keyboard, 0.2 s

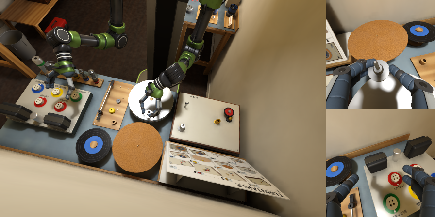R -434 667 364, -39 64 -66, -87 0 50, 90, tips 0 -54 145, 12 53 146, -12 53 146. L -13 713 287, -24 64 -73, -88 17 44, 30, tips 0 24 145, 12 -16 144, -12 -30 147. Base. Camera 889, 8 91 40, 100 -9 0

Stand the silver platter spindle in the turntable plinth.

L> d48 r3 q3 x15
